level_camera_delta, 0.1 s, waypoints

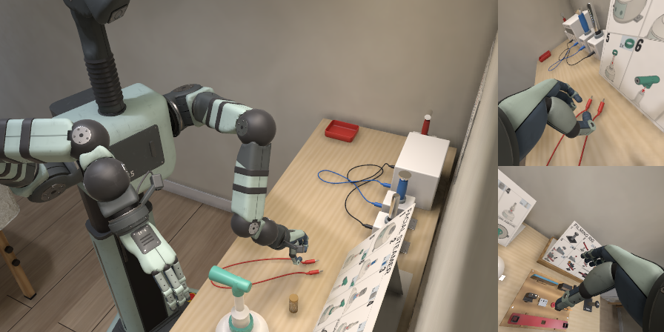R -167 623 493, 0 100 0, 69 0 -72, 81, tips 13 -10 103, 18 89 104, 3 90 105, -11 90 102. L 110 974 840, 29 94 -15, -45 0 -89, 13, tips 14 -21 90, 14 -57 92, 5 -37 62, -9 -34 55. Base. Camera 1073, -2 61 79, 100 4 0

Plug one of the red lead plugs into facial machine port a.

R501500500500500500500 L508553562500478500501t500500501i500500500m500500500r500500500 B500500500
